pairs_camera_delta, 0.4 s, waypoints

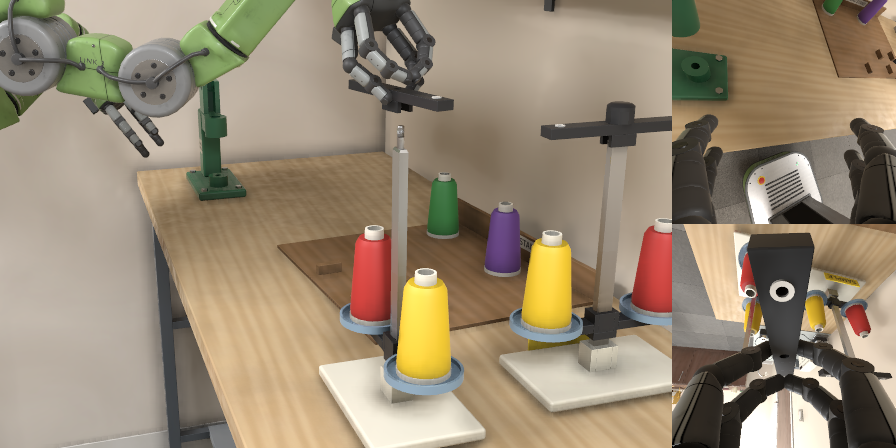R 79 -165 1038, 34 90 -28, 85 -16 50, 17, tips 18 -16 146, 18 18 146, -18 6 142, -18 -6 142. L -362 -160 1697, 63 78 4, 12 -5 -99, 126, tips 18 74 147, 18 -74 147, -18 -74 147, -18 74 147. Base. Camera 516, -1 -95 -31

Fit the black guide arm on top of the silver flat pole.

R: position x=-6 y=+18 z=-134 rotation rx=-0.2 ry=+12.4 rz=+3.7 grip=-15 thumb thumb_x=+0 thumb_y=+13 thumb_z=-5 index index_x=+0 index_y=-19 index_z=-7 middle middle_x=+0 middle_y=-7 middle_z=-3 ring ring_x=+0 ring_y=+6 ring_z=-2 | L: position x=+0 y=+0 z=+0 | base forward=+0 left=+0 turn_left=+0.0
